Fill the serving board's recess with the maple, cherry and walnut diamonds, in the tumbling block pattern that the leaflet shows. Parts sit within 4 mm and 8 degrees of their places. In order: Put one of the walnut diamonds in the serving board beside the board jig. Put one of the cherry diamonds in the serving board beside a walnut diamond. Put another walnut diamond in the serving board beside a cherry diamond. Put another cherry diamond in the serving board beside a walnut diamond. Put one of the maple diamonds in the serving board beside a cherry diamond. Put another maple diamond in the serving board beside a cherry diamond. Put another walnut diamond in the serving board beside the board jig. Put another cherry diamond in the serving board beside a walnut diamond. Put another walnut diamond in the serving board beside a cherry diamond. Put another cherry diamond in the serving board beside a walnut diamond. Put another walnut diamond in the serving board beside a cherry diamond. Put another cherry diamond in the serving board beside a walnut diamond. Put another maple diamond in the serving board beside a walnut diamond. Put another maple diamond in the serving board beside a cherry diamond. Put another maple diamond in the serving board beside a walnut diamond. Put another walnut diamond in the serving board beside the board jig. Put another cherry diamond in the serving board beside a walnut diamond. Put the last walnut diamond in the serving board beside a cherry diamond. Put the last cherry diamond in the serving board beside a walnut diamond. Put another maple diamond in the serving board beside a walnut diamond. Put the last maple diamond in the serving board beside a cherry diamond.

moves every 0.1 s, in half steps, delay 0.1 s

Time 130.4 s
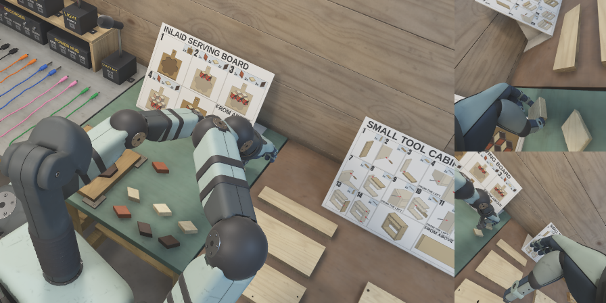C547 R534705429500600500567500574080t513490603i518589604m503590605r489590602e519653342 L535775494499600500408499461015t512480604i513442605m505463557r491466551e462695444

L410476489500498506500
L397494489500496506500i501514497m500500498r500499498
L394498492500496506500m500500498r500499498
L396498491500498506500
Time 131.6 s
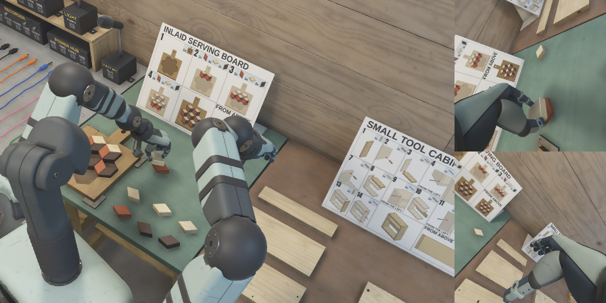C547 R534705429500600500567500574080t513490603i518589604m503590605r489590602e519653342 L470772489487599501411489455016t512480604i513442605m505462553r491464547e435665441

L396498491500498506500
L398498490500498506500t501488497i502512496
L404498490500498506500
L424504491500498506500t501489498i502511497
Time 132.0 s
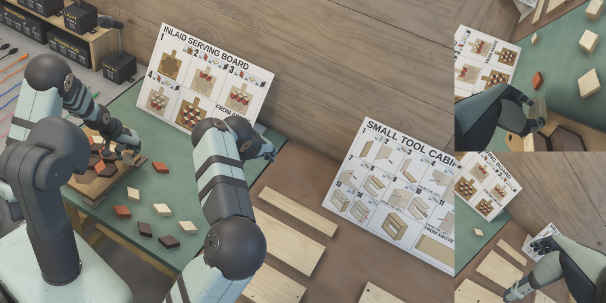C547 R534705429500600500567500574080t513490603i518589604m503590605r489590602e519653342 L449772487484599501412486454016t512480604i513442605m505462553r491464547e424662441

L450512492t501487497i502513497
L474510497500498503500t501486497
L491504498i501514496
hold
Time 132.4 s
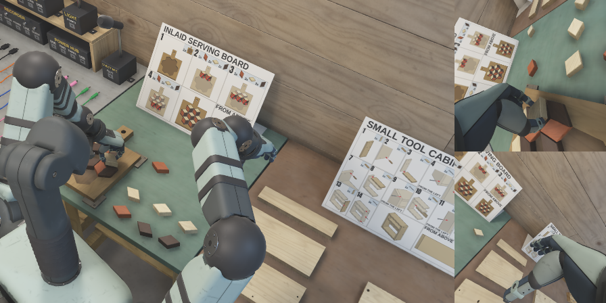C547 R534705429500600500567500574080t513490603i518589604m503590605r489590602e519653342 L441774487482598501413484453015t512480604i513442605m505462553r491464547e421662442

hold
L500498497
hold
hold
L501500498
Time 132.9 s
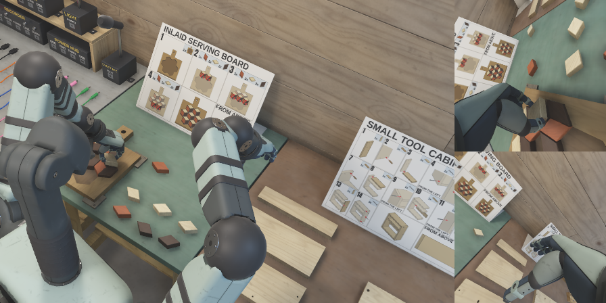C547 R534705429500600500567500574080t513490603i518589604m503590605r489590602e519653342 L441774487482598501413484453016t512480604i512442605m505462553r491464547e421662442

L504500498499502502500
L503502497
L501502498
L500504497
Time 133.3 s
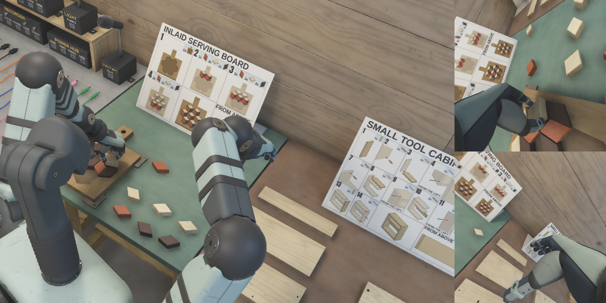C547 R534705429500600500567500574080t513490603i518589604m503590605r489590602e519653342 L442774487481598500413483454016t512480604i512442605m505462553r491464547e422663443

L500506497
L498508496
L497508497
L498510499
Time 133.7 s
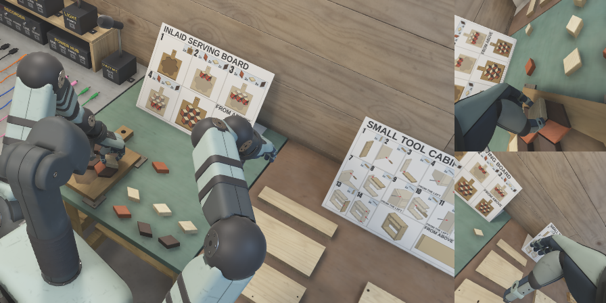C547 R534705429500600500567500574080t513490603i518589604m503590605r489590602e519653342 L442776487481598500413483454016t512480604i512442605m505462553r491464547e422664444

L500510497
L500508497
L500504497
hold
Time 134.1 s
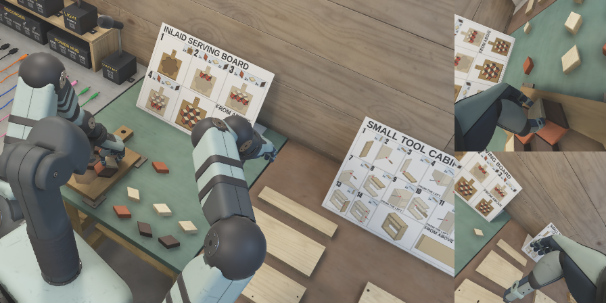C547 R534705429500600500567500574080t513490603i518589604m503590605r489590602e519653342 L442778487481598500413483454016t512480604i512442605m505462553r491464547e422665445

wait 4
L503498497
hold
hold
hold
Lt500493499i501507499
Lt499500500i500501500
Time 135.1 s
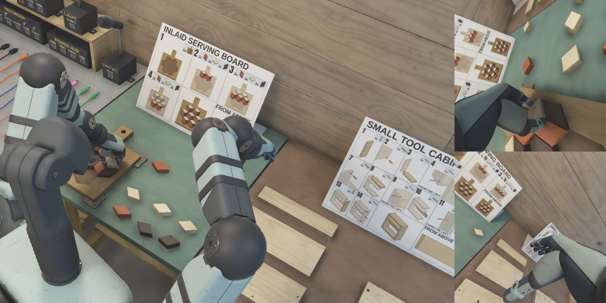C547 R534705429500600500567500574080t513490603i518589604m503590605r489590602e519653342 L442778487481598500413483454016t512480604i512442605m505462553r491464547e422665445

Lt500501500i500499500
hold
Lt501500500i500499500
Lt500501500i500499500
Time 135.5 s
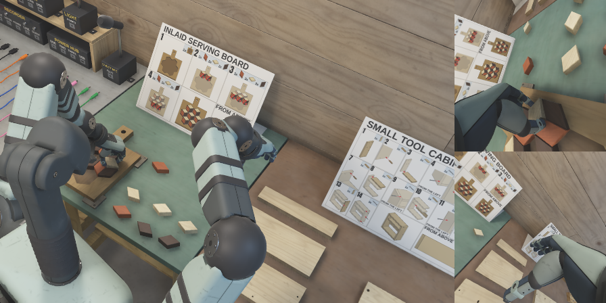C547 R534705429500600500567500574080t513490603i518589604m503590605r489590602e519653342 L442778487481598500413483454018t512482605i512441605m505462553r491464547e422665445

Lt500505500i500495500
Lm500501504r500501504
Lt500503500m500502506
Lm500501507r500501504
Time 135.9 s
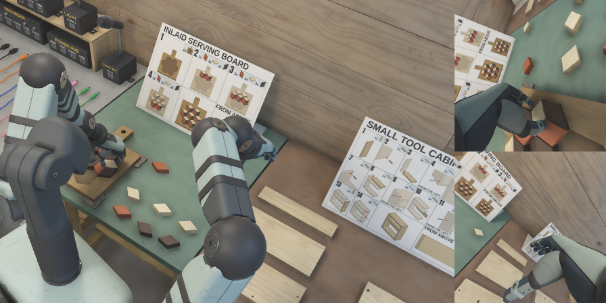C547 R534705429500600500567500574080t513490603i518589604m503590605r489590602e519653342 L442778487481598500413483454024t512486605i512436605m505463555r491465549e422665445

Lm500500505r500501504
Lm500499504r500501504
hold
Lr500500502
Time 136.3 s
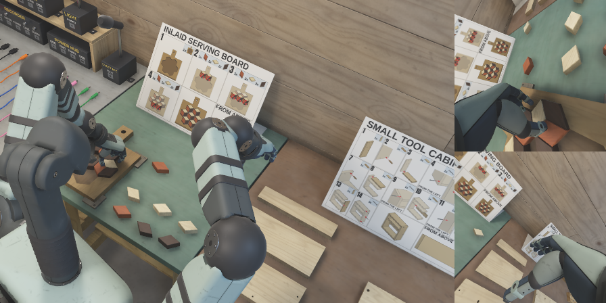C547 R534705429500600500567500574080t513490603i518589604m503590605r489590602e519653342 L442778487481598500413483454025t512486605i512435605m505463561r491466554e422665445

hold
L501488496
L504470495
L527464496500500497500
L562472495500500494500
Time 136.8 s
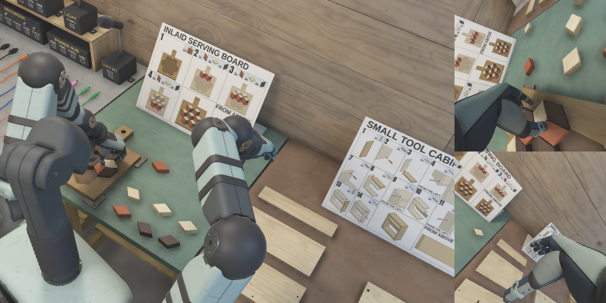C547 R534705429500600500567500574080t513490603i518589604m503590605r489590602e519653342 L443775487481598500413483454025t512486605i512435605m505463562r491466555e422663442

L595484493500500494500
L609494492500498494500
L611500492501498493500
L610502490501500493500
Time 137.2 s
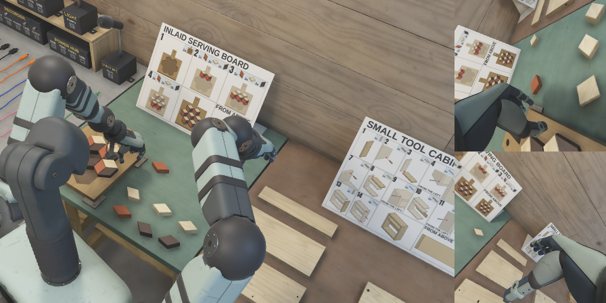C547 R534705429500600500567500574080t513490603i518589604m503590605r489590602e519653342 L463772486485599500413487453025t512486605i512435605m505463562r491466555e433664440

L610500490501500493500
L610500490501500493500
L610500490501500493500
L609500492501500493500
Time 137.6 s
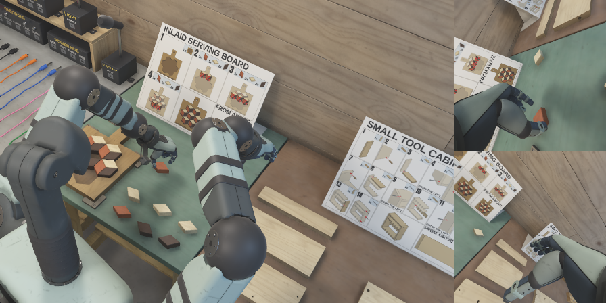C547 R534705429500600500567500574080t513490603i518589604m503590605r489590602e519653342 L486773484490600500412491453025t512486605i512435605m505463562r491466555e445668438

L610500493499500492500
L610500493499500492500
L609500492502500491500
L604500491502500491500
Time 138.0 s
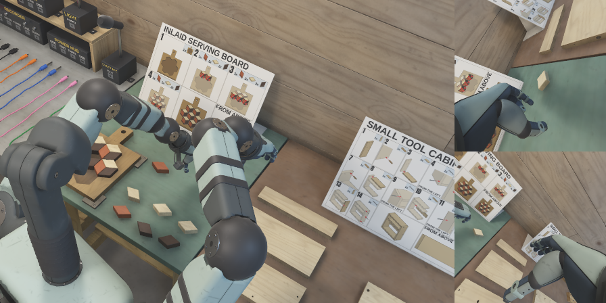C547 R534705429500600500567500574080t513490603i518589604m503590605r489590602e519653342 L510773483495600499412496453025t512486605i512435605m505463562r491466555e455675436

L587500492
L565500494501500496500
L539500497
L517498499
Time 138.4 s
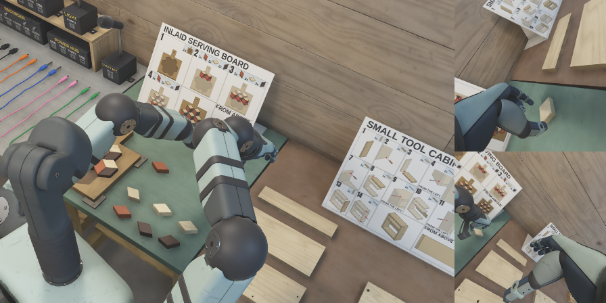C547 R535705429500600500567500574080t513490603i518589604m503590605r489590602e519653342 L527773481499600500412499452025t512486605i512435605m505463562r491466555e461682435

hold
hold
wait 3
L497498500
hold
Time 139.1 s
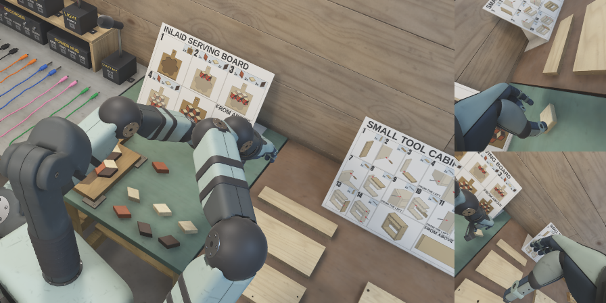C547 R534705429500600500567500574080t513490603i518589604m503590605r489590602e519653342 L528773481499600500412500452025t512486605i512435605m505463562r491466555e461682435

hold
hold
L497510500
L497522500
L497532500498498499500
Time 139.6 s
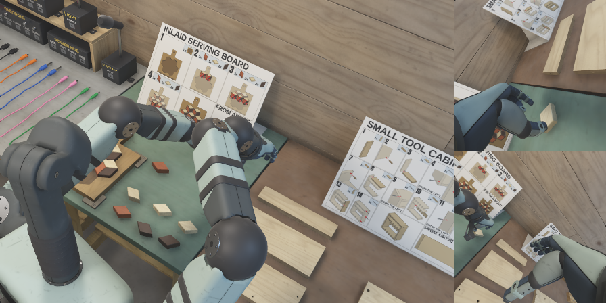C547 R534705429500600500567500574080t513490603i518589604m503590605r489590602e519653342 L528775482499600500412500452025t512486605i512435605m505463562r491466555e462683436

L497538500
L497536500
L498528499
L498512499
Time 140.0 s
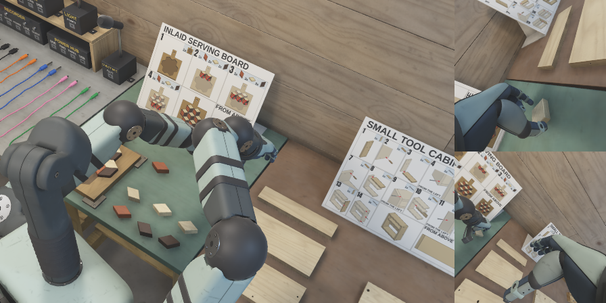C547 R534705429500600500567500574080t513490603i518589604m503590605r489590602e519653342 L528782482500600499412500452025t512486605i512435605m505463562r491466555e463688438

hold
hold
Lt500498500i500502500
Lt500494500i500505500
hold
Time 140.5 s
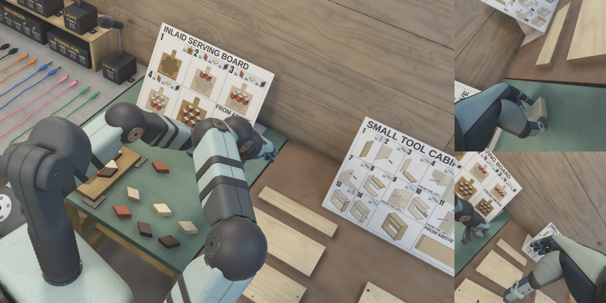C547 R534705429500600500567500574080t513490603i518589604m503590605r489590602e519653342 L528783482500600500412500452022t512485605i512437605m505463562r491466555e463688438

Lt500495500i500505500
Lt501499500i501502500
Lt501494499i501507499m500500499
Lt501488497i501511497m500500497r500500497
Lt501485496i502514496
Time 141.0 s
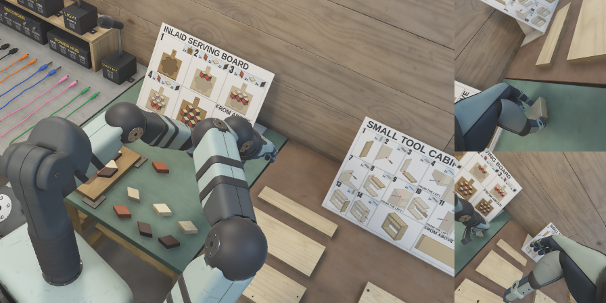C547 R534705429500600500567500574080t513490603i518589604m503590605r489590602e519653342 L528783482500600500412500452016t513481605i513441605m505463562r491466555e463688438

L498494499m500500497
L498480499t501486497i502514497m500500497r500500498
L494462498r500500498
L472450500m500500497r500500498
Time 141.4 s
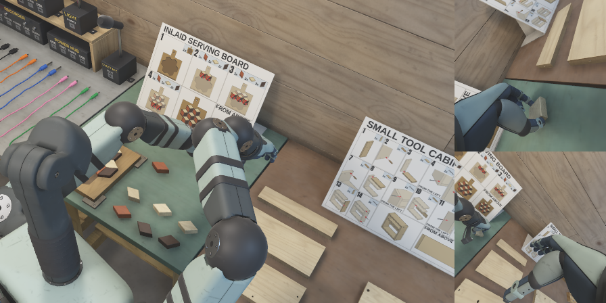C547 R534705429500600500567500574080t513490603i518589604m503590605r489590602e519653342 L528781482500600500412500452015t513480604i513442605m505463558r491466552e462686437

L445446503
L417464509m500500498r500499498
L399486512t501487497i502512497m500500498
L392498514500500500500t501488497i501512497m500500498r500499498
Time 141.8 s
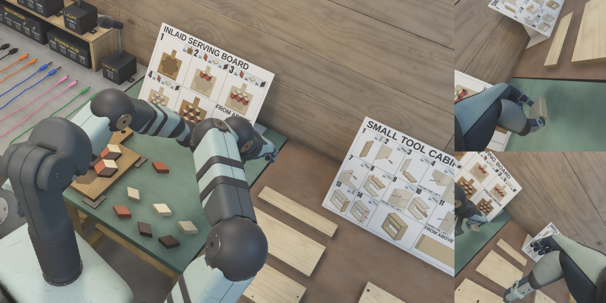C547 R534705428500600500567500574080t513490603i518589604m503590605r489590602e519653342 L515772484500600500412500452015t513480605i513442605m506463555r491465550e453675438

L392498514t501489497i501511497r500499498
L392498511m500499498
L390498510m500499499
L392498511t501487497i502512497
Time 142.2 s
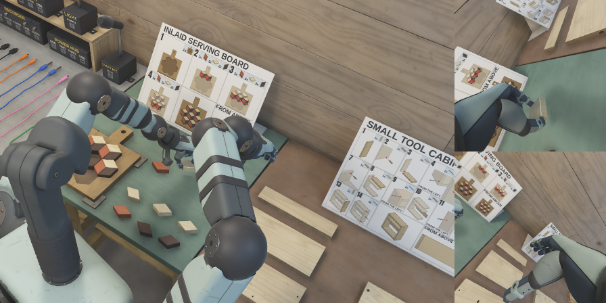C547 R534705429500600500567500574080t513490603i518589604m503590605r489590602e519653342 L492772487500600500412500452015t513480604i512442605m506462553r491464547e441669442

L392498511t501486497i502513497
L392498511
L392498511502500501500
L393498512i502514496
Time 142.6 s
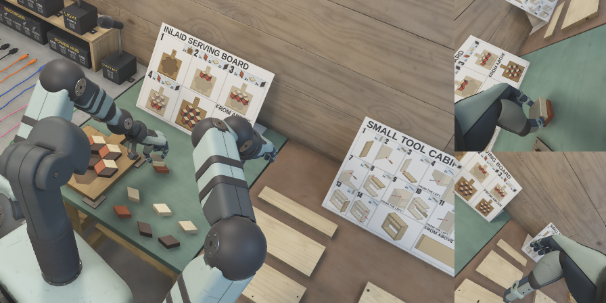C547 R534705429500600500567500574080t513490603i518589604m503590605r489590602e519653342 L469772490500600500412500452015t513480604i513442605m506462553r491464547e426667446

L393498512
L392498511500502500500
L393498509
L396498509
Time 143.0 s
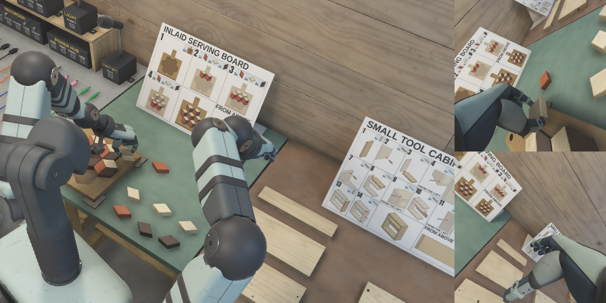C547 R534705429500600500567500574080t513490603i518589604m503590605r489590602e519653342 L447773493500600500412500453015t513480604i513442605m506462553r491464547e411666448

L404500508
L428506508
L455512504
L479510500
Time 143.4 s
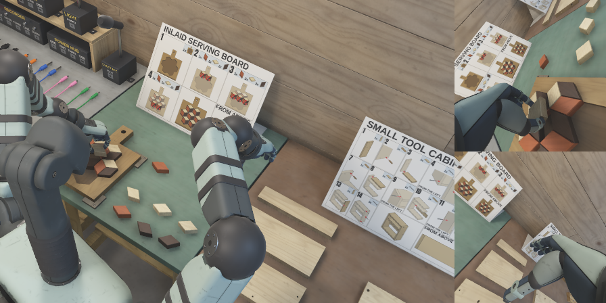C547 R534705429500600500567500574080t513490603i518589604m503590605r489590602e519653342 L429774495500600500412500453015t513480604i513442605m506462553r491464547e402669449

hold
hold
hold
hold
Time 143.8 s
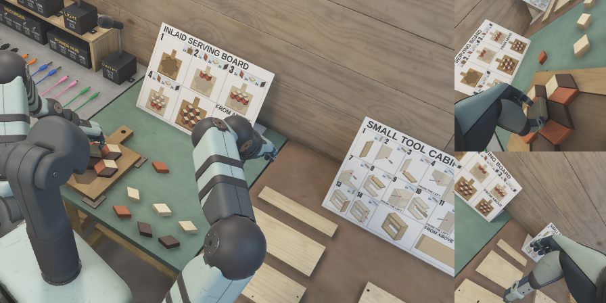C547 R534705429500600500567500574080t513490603i518589604m503590605r489590602e519653342 L427775495500600500412500453015t513480604i513442605m506462553r491464547e402669450

hold
hold
L503498497
hold
hold
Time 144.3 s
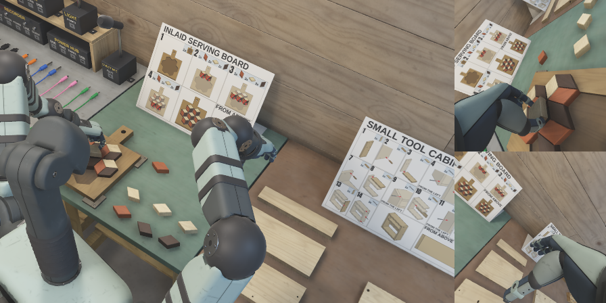C547 R534705429500600500567500574080t513490603i518589604m503590605r489590602e519653342 L428775495500600500412500453015t513480604i513442605m506462553r491464547e402669450

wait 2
L498502496
L498506496
L500508497
L500508497
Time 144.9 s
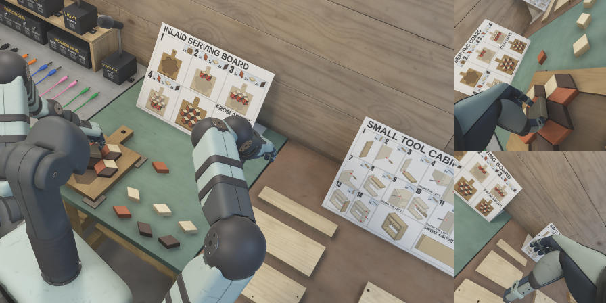C547 R534705429500600500567500574080t513490603i518589604m503590605r489590602e519653342 L427776495500600500412500453015t513480604i513442605m506462553r491464547e402670450

L500510497
L500508497
hold
hold
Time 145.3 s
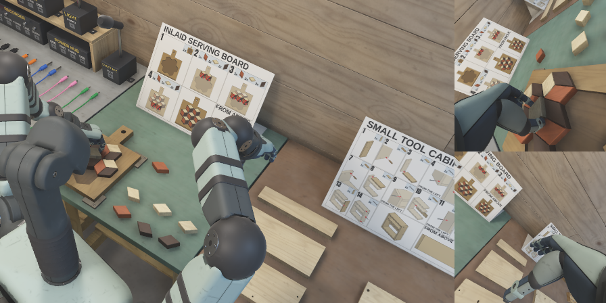C547 R534705429500600500567500574080t513490603i518589604m503590605r489590602e519653342 L427778495500600500412500453015t513480604i513442605m506462553r491464547e402671451

hold
Lt501493499i501507499
Lt499500500i500501500
Lt500501500i500499500
hold
Lt500501500i500499500
